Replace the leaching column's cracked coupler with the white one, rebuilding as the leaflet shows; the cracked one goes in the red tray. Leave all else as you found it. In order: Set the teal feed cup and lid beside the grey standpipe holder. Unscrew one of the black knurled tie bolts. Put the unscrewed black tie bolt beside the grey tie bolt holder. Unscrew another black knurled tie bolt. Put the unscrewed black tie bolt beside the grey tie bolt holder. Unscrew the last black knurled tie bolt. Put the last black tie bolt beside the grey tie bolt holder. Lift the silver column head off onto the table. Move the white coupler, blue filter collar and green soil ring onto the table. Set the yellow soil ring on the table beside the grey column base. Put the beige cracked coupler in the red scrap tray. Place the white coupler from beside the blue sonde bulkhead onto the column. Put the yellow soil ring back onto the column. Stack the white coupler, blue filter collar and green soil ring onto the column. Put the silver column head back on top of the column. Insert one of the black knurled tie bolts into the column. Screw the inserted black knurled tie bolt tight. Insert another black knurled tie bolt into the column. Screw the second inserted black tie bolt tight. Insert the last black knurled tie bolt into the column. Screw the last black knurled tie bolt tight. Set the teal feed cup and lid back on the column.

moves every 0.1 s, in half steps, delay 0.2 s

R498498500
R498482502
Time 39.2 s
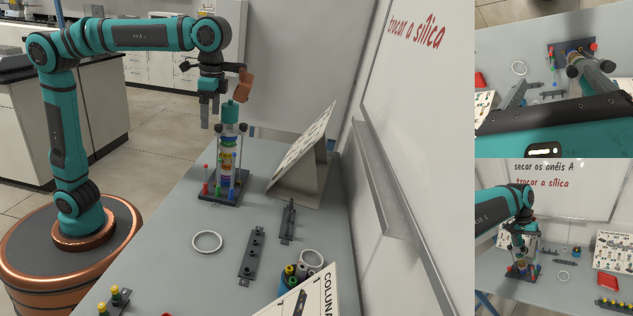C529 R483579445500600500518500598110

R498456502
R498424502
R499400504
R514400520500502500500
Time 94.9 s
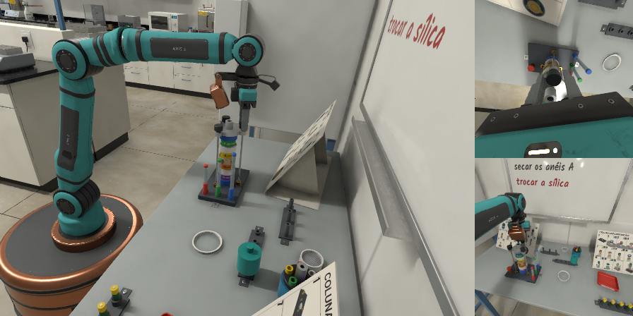C529 R508588459500600500512500401028

R498498502500390500500
R497498501500382500500
R499498502500378500490
R497498503500378500500
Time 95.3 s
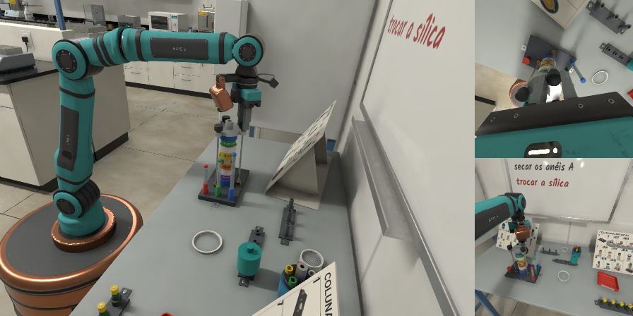C529 R508588459500600500550500413026

R497498502500378500500
R496498502500380500500
R497498503500380500500
R496498502500380500500
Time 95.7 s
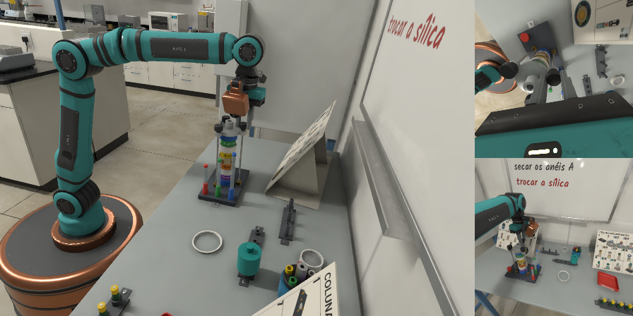C529 R509588459500600500596500471026

R496498504500380500500
R495498503500380500500
R496498503500378500500
R496498502500378500500
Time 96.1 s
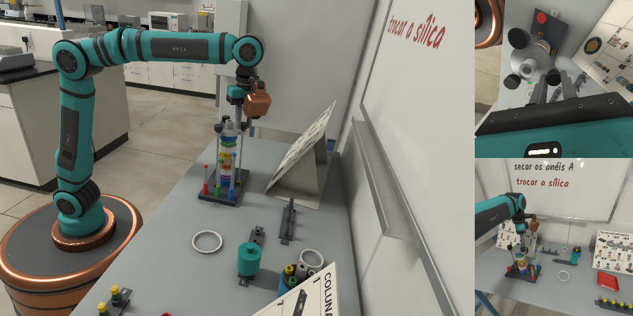C529 R509588459500600500590500544026

R494498503500378500500
R495498503500380500500
R496498501500380500500
R496498501500386502500
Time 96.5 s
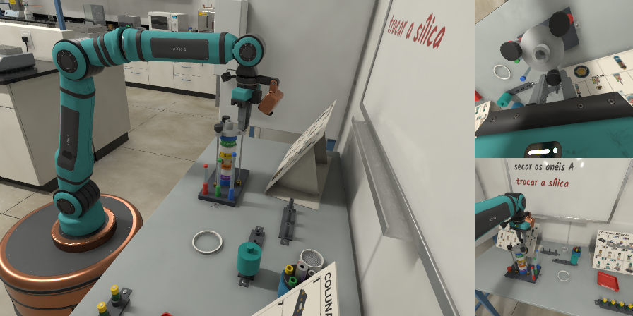C529 R509588459500600500536500593026

R496498502500420500500
R496498501
hold
hold
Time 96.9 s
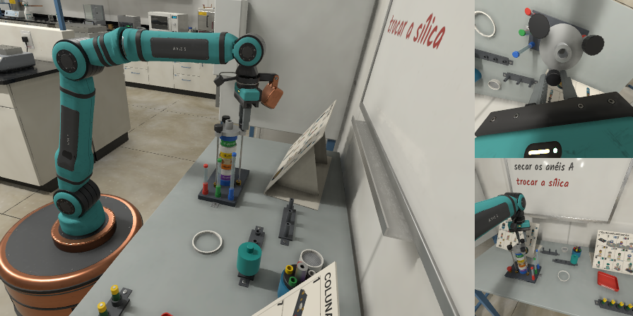C529 R509588460500600500469500595026

hold
R497498501500500500500
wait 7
R497498501500500500511
hold
hold
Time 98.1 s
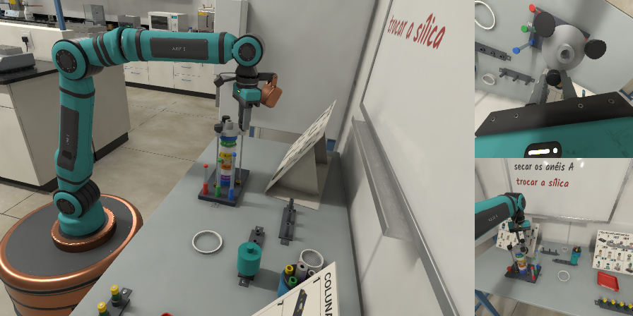C529 R509588460501600500465500594026

hold
R498498499501508496500
R497498501503534482500
R496498501504564465500
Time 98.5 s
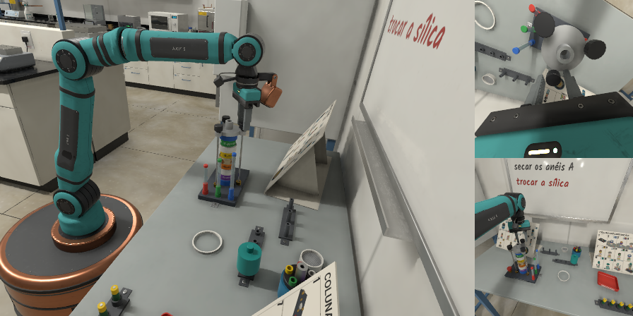C529 R509588460501600500465500594037

R494496500503580455500
R496496499504578456500
R498496500503552470500
hold
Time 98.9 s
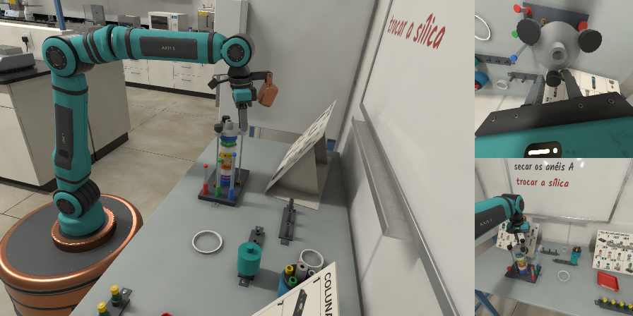C529 R508588460517599499495502600037

R500498500
R500498500500502498500
hold
hold
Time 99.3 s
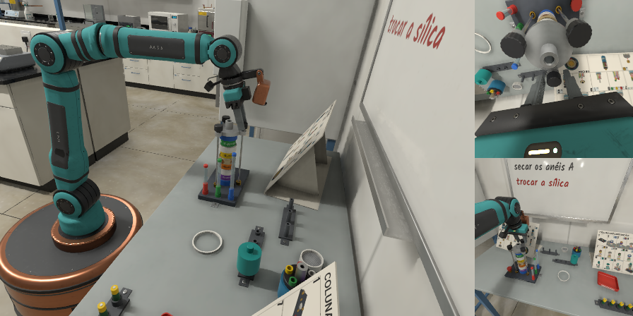C529 R509588460529596495518499598037

hold
R496498501498500500483
hold
hold
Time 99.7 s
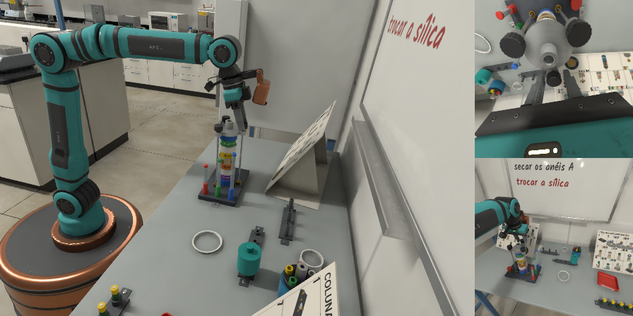C529 R509588460529596495519499598037

R498496500
R498496500500496500500
R498494500500486500492
R498494500500472500500
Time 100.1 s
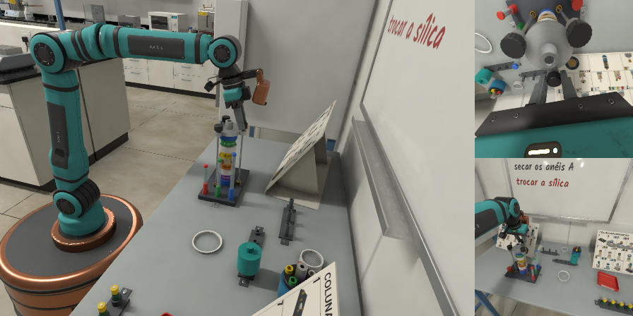C529 R509588460529596494519500598026

R498494500502464500500
R498494500502462500500
R498494500500474500500
R498496500
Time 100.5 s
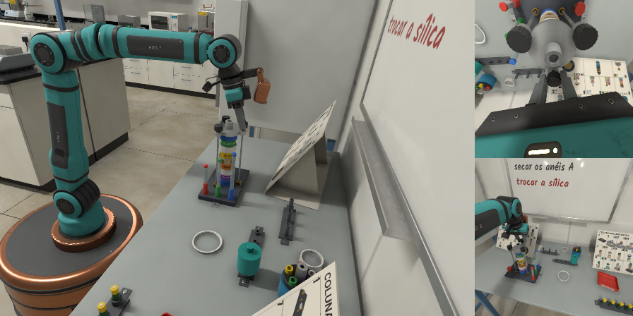C529 R508588460529596500502500600026

hold
hold
R498470500
R498440500
R496412500
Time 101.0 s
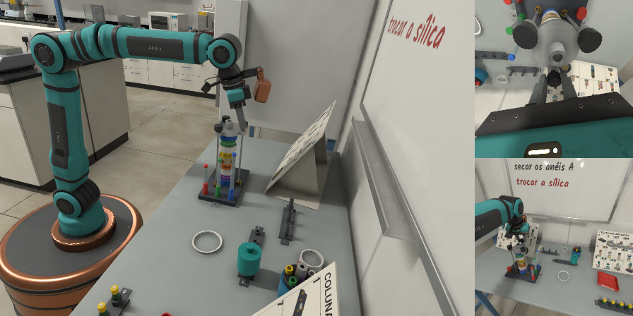C529 R508587460529596502494500600026

R498402500
R498400500
R498398500
R498398502
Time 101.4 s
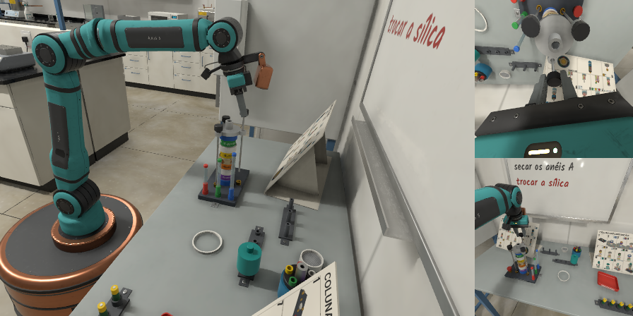C529 R508575459529596502494500600026

R498398502
R498400502
R498400500
R496398500
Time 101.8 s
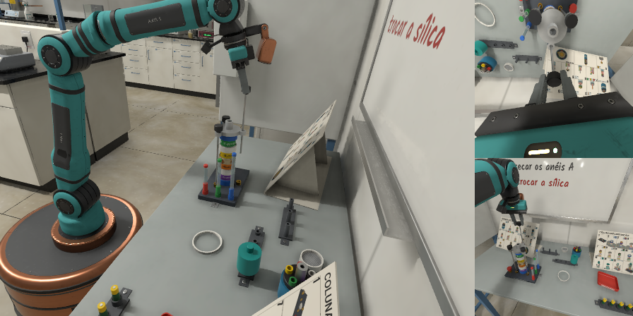C529 R508557459529596502494500600026

R500402498
R507420484500504500500
R518446467500508500500
R534496440502514500500
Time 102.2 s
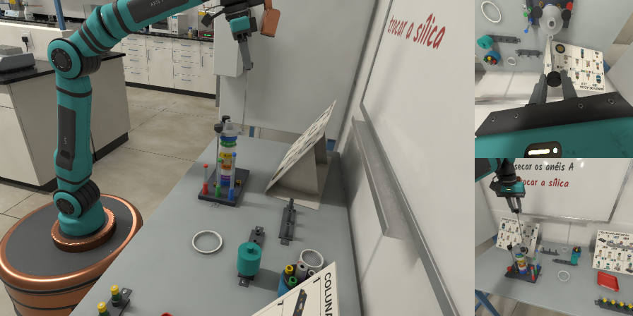C529 R508539459529596502494500600026

R547540420500518500500
R554568405500522500500
R555574403500524500500
R554574404500524498500
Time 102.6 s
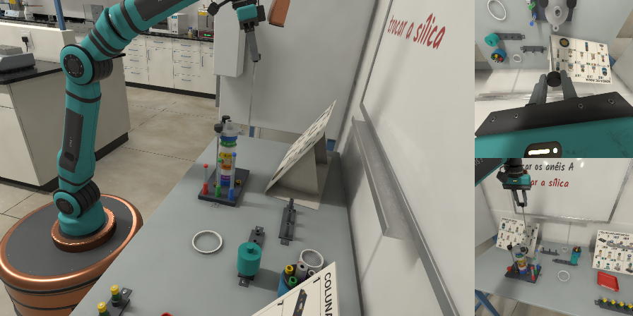C529 R514536450529596500501499600026

R554576403500524498500
R553576405498522498500
R554576404498522500500
R555576406500522500500
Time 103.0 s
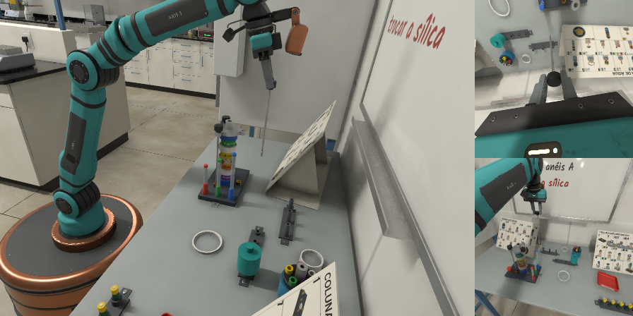C529 R524549433529596496516499599026

R556574405500524500500
R554576405500524500500
R550572411498522499500
R538568432497516499500
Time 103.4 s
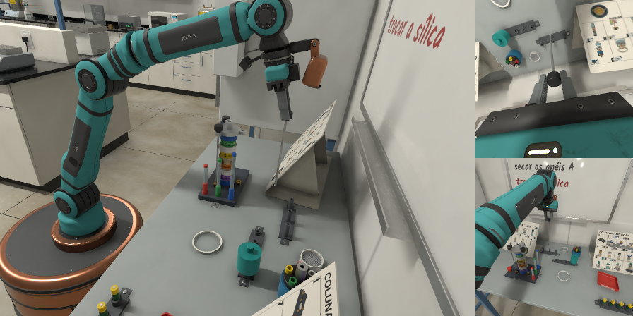C529 R534564415528596493529499596026

R525560458499510498500
R508538484
R501514497500502500500
R499500503
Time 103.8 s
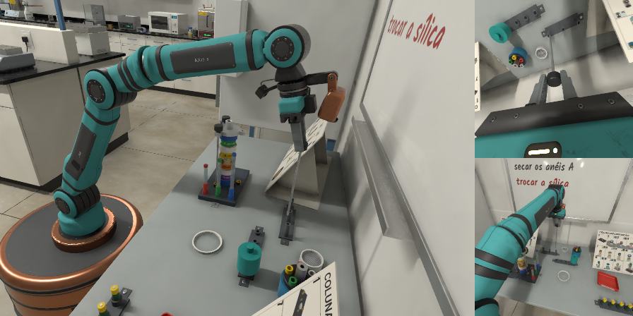C529 R542577402527596489540499592026

hold
hold
hold
hold
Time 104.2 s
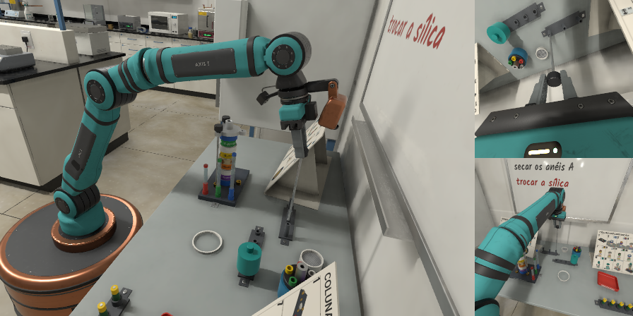C529 R543579401527596489540499591026

R497496503
R498496505
hold
hold
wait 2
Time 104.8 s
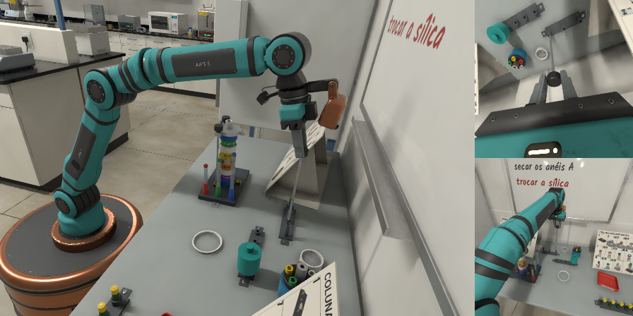C529 R543579402527596489540499591026

R498500501
R499504498
R499508498
R499508498
R498508501
R499508503
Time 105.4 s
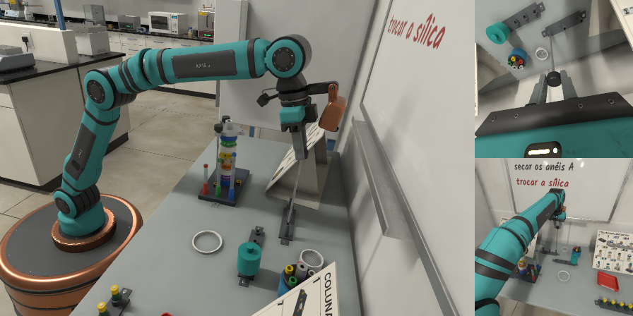C529 R543581401527596489540499591026

R497510503
R497510503
R497510503
R499510503
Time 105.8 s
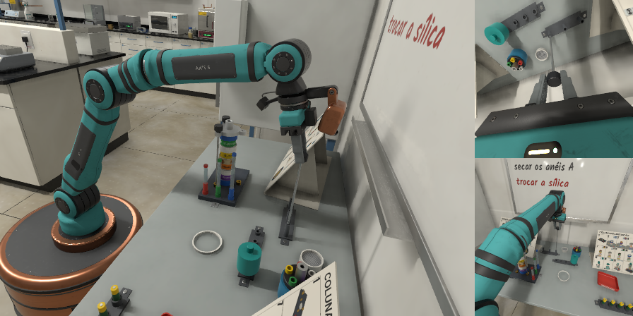C529 R543583401527596489540499591026

R499510503
R498510501
R496508502
R496508502
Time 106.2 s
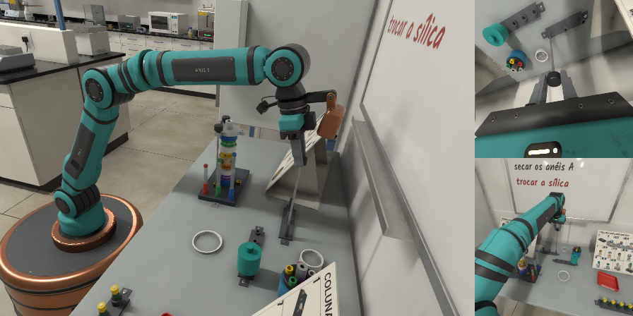C529 R543585401527596489540499591026

R499508503
R499510503
R499510503
R497510503
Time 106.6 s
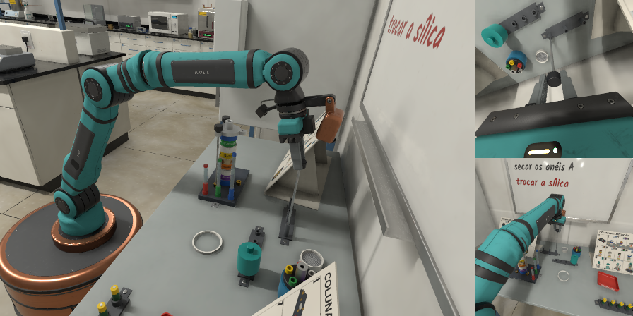C529 R543587401527596489540499591026

R497508503
R497508503
R499508503
R499510503
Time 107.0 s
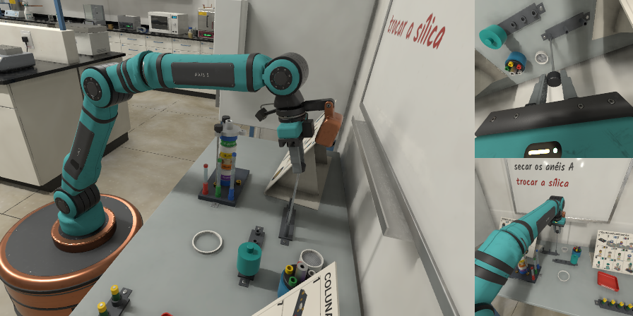C529 R543590401527596489540499591026

R499510503
R498510501
R496508502
R496508502
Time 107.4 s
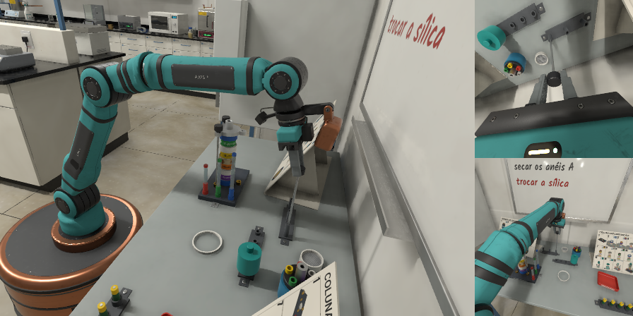C529 R543592401527596489540499591026

R497504503
hold
R499496503
hold
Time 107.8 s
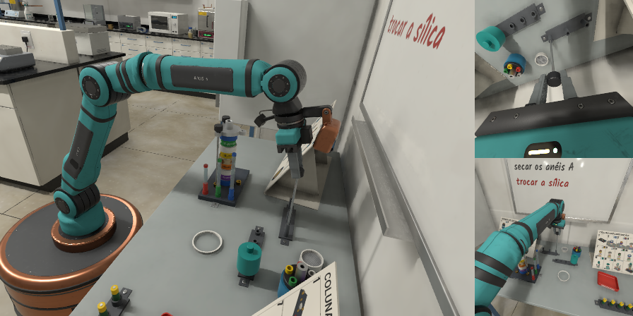C529 R543593401527596489540499591026

hold
hold
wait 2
R499498503500500500516
hold
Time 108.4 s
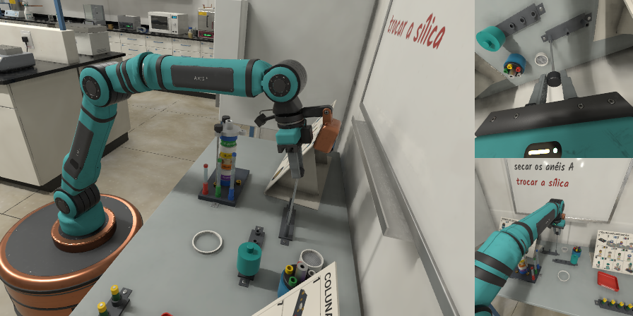C529 R543593401527596489540499591026

hold
hold
R498488501
R497462503
